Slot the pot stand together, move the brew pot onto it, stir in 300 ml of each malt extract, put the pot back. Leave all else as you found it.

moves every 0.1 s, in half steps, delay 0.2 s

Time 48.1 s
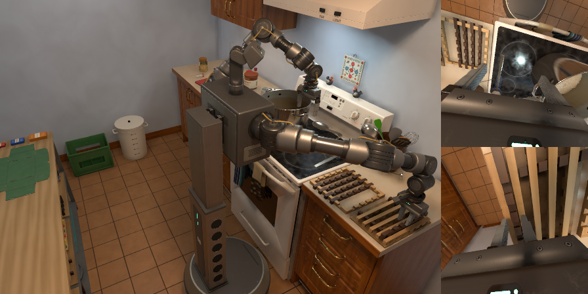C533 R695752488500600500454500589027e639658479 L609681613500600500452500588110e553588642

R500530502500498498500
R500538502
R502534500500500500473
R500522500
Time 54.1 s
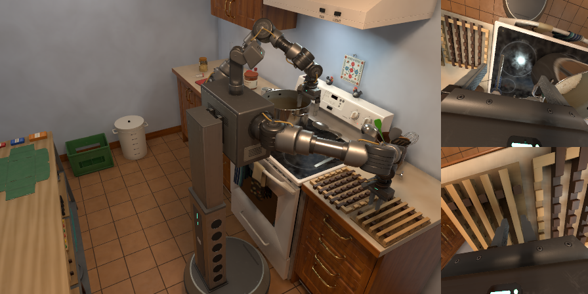C533 R673754514500600500454500589027e636658474 L609681613500600500452500588110e553588642

R517526509
R522536514
R524538514
R522538514
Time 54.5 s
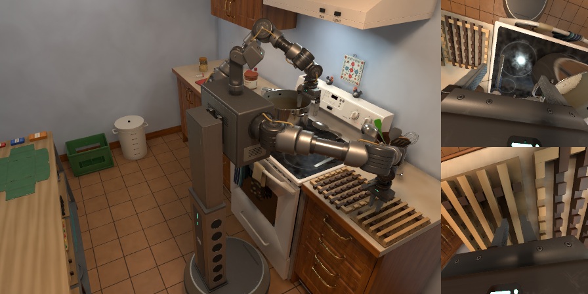C533 R676758515500600500454500589027e637659476 L609681613500600500452500588110e553588642

R519530511500500500473
R511516506
hold
hold
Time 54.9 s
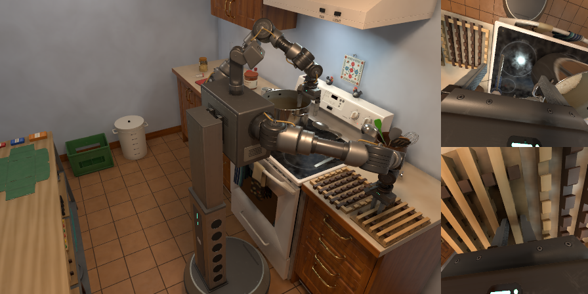C533 R680765517500600500454500589019e640664482 L609681613500600500452500588110e552588642

hold
hold
R500498500
R500482500
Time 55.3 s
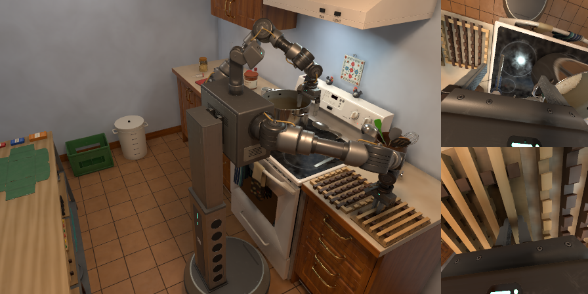C533 R680765517500600500454500589015e640664483 L609681613500600500452500588110e553588642

R500462502
R501442508500494500500e497466493
R498436516500482500500e500458500 Le498502500
R498458536500462500500
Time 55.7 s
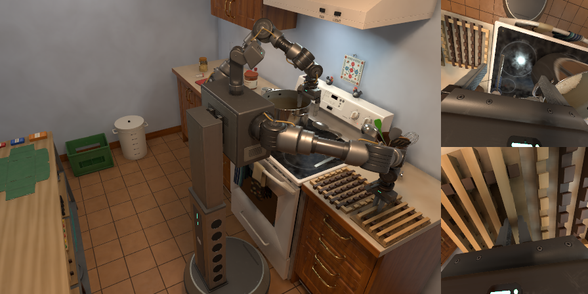C533 R680760517500600500454500589015e640662482 L609681613500600500452500588110e553588642

R500484555500442500500
R498508566500430500500
R502508569500428500500
R500508569500426500500
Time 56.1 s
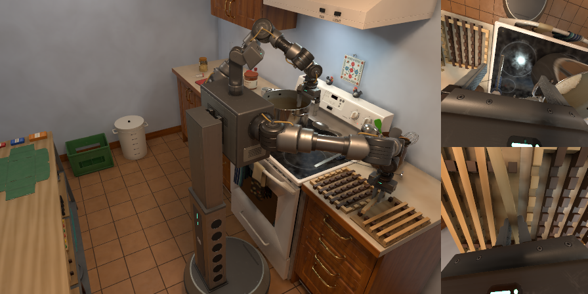C533 R680753525500600500429500571015e641657486 L609681613500600500452500588110e552588642

R498506566500426500500e515488561
R498504568500426500500
R498504568500428500500
R498508566500428500500
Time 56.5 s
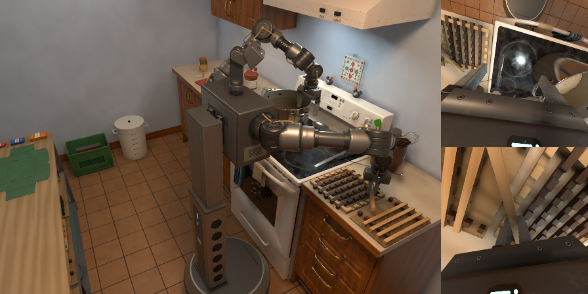C533 R680755538500600500405500531015e644656497 L609681613500600500452500588110e552588642

R500508567500428498500e506506556
R500510565500434498500e501512559
R498514562500446500500
R498518552500466500500
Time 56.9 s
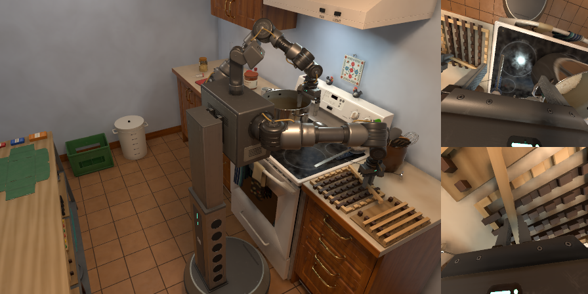C533 R680757553500600500403500474015e646655511 L609681613500600500452500588110e553588642

R500520542
R500514524
R501506508502500500500
R498500500
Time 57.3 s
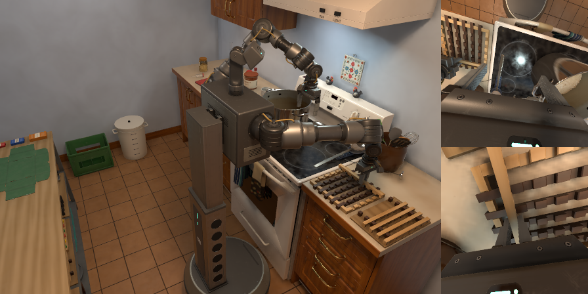C533 R680760563500600500411500455015e646659522 L609681613500600500452500588110e552588642

hold
hold
hold
R500506502498500500500
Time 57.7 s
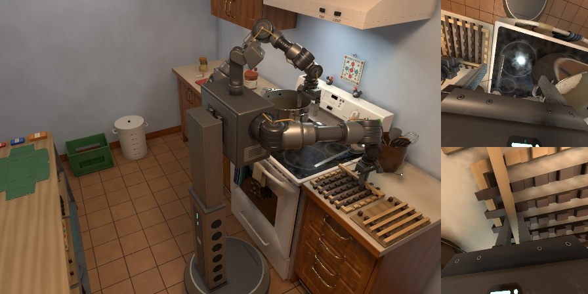C533 R680761564500600501411500455015e646659522 L609681613500600500452500588110e552588642

R498512502498498500500
R498518502
R500522500
R500526500
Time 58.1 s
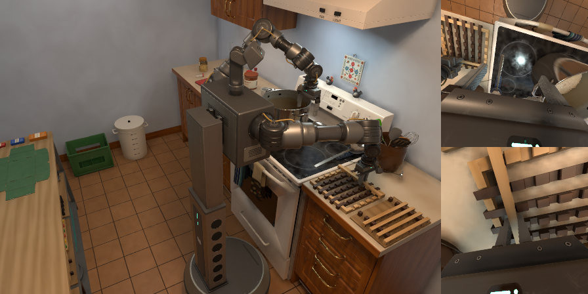C533 R680762564500600500411500454015e646660523 L609681613500600500452500588110e552588642

R500528500
R500532502
R500538502
R500530502
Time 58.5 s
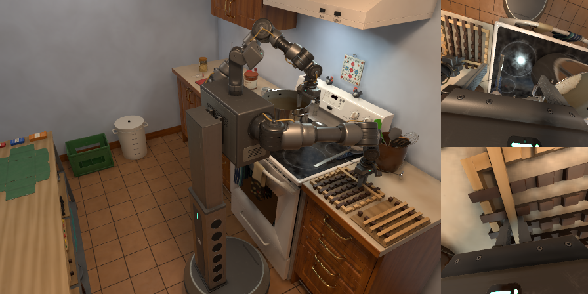C533 R680767564500600500411500454015e646663524 L609681613500600500452500588110e552588642

R500528500
R500516500
R500506500500500502512
R500502500
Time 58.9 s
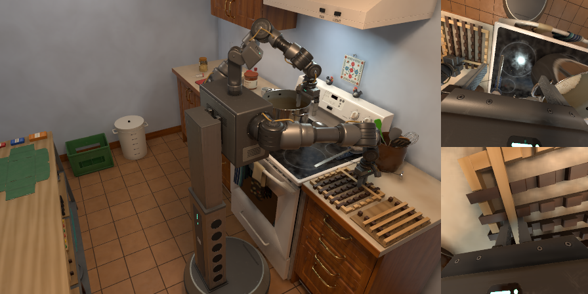C533 R680767564501600500411500454015e646665525 L608681613500600500452500588110e552588642

R500502502500500500500
hold
R498494500
R498480500
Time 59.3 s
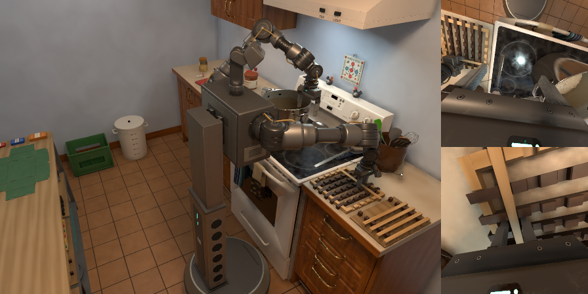C533 R680768564500600499411500454027e646665525 L610681613500600500452500588110e552588642

R501466496500502500500
R501458482500516500500
R498460461500534500500
R499468443500552500500
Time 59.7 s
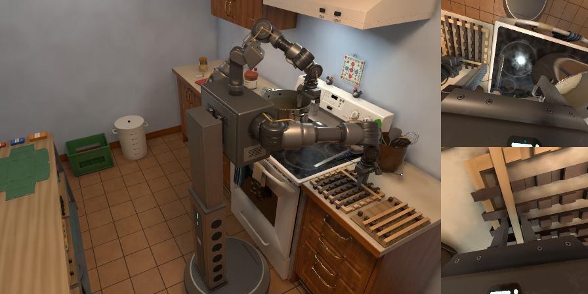C533 R680763564500600500410500455027e646662524 L609681613500600500452500588110e552588642

R497480427500564502500e501488429
R496486418500570502500
R499488417500570500500
R498488419500572500500
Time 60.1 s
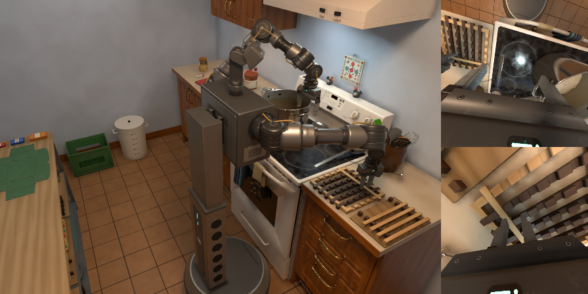C533 R679757551500600500400500493027e646658511 L609681613500600500452500588110e552588642

R496488418500572500500
R496488418500572500500
R496488418500572502500e482496432
R498488419500572502500
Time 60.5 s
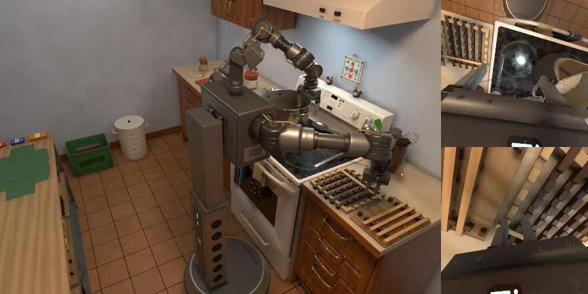C533 R679755534500600500409500542027e644658495 L609681613500600500452500588110e552588642

R498488421500568500500
R498496421498558500500
R498502423500544500500
R498510435500528500500
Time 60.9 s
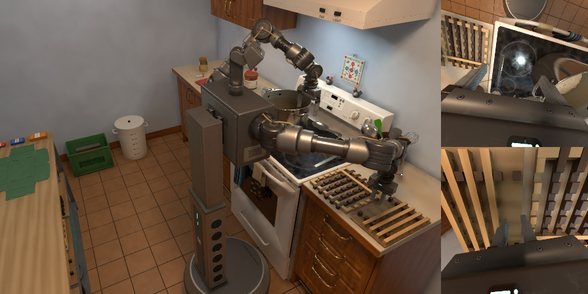C533 R678752518500600500440500580027e639658481 L609681613500600500452500588110e552588642

R499512453
R499508478
hold
R500500502
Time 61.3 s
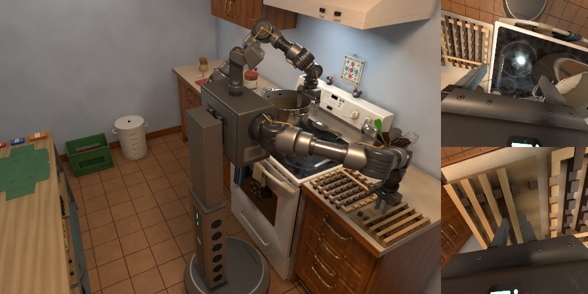C533 R678754506499600500455500589027e635660472 L609681613500600500452500588110e552588642

hold
hold
R506512503
R515524508
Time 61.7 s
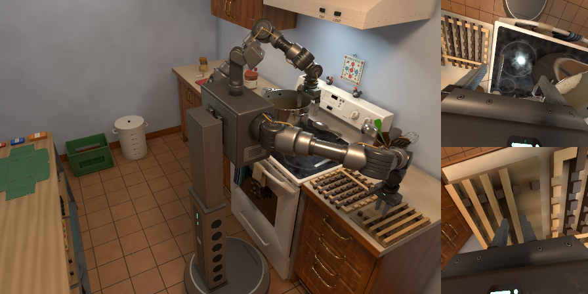C533 R678754506499600500454500589027e635660471 L609681613500600500452500588110e552588642

R522536514
R526538514
R522536514
R519530511500500498473
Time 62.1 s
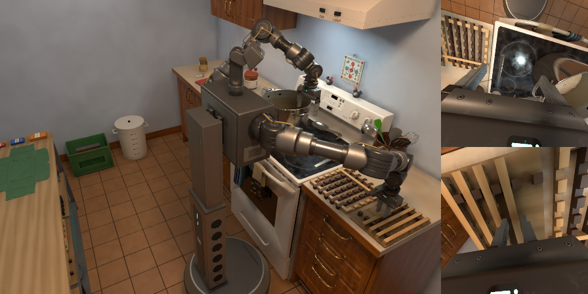C533 R681760507499600500454500589027e637662475 L609681613500600500452500588110e552588642

R509516505
hold
R500498500
hold
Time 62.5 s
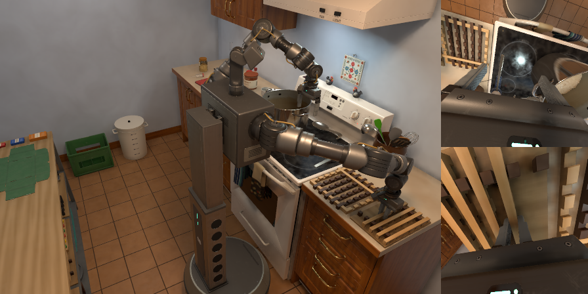C533 R684765509500600500454500589015e639666480 L609681613500600500452500588110e552588642

R500500500
R500496500
R500482500e500482498
R500462502
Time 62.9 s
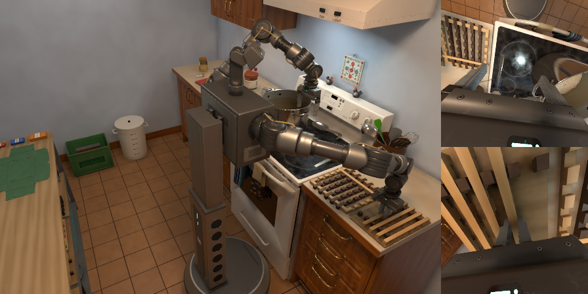C533 R684765509500600500454500589015e639666480 L609681613500600500452500588110e552588642

R495442507500492500500
R491436517500482502500
R488456541500462502500
R483486560498442500500
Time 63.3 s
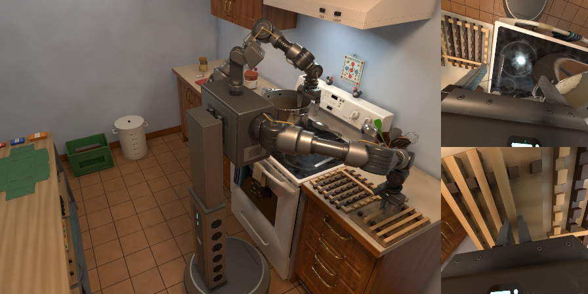C533 R684757510500600500451500587015e639662479 L609681613500600500452500588110e552588642

R481504572498430500500
R480508576500428500500
R480508576502428500500e515492545
R476508575500426500500e517490549
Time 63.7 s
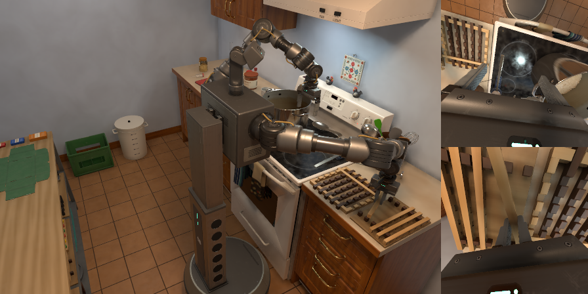C533 R681753520500600499424500565015e640658483 L609681613500600500452500588110e552588642

R477504573500426500500e514490551
R477506573500428500500e512496552
R481506574500428500500e512496554
R481508574500428500500e511492558
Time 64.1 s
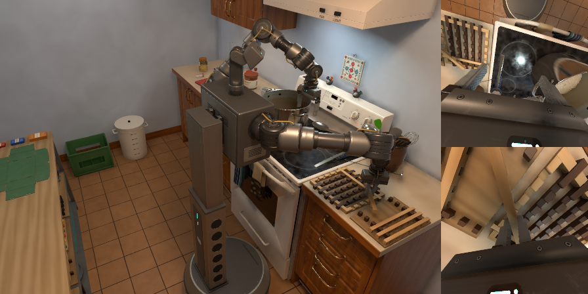C533 R677755535500600499402500518015e644657494 L609681613500600500452500588110e552588642

R479510572500436500500
R479512568502446500500
R483518556502466500500
R488520541
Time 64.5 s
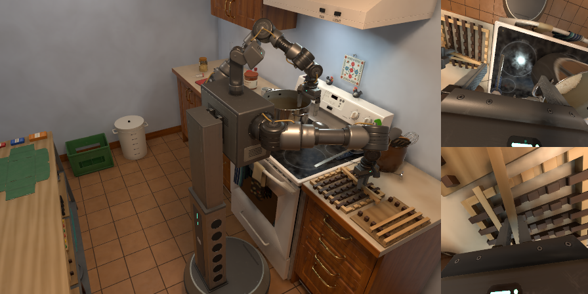C533 R673757550500600499405500469015e646656506 L609681613500600500452500588110e552588642

R493516521500496500500
R497506508
hold
hold
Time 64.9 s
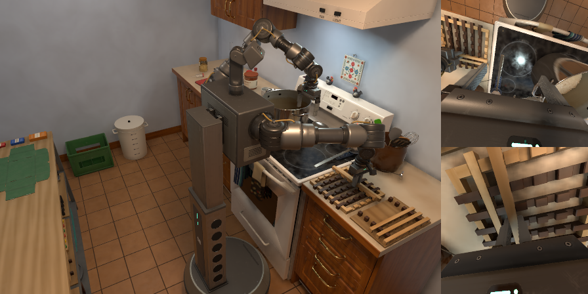C533 R670760559500600500411500454015e646658513 L609681613500600500452500588110e552588642

hold
hold
R502506498
R504512499
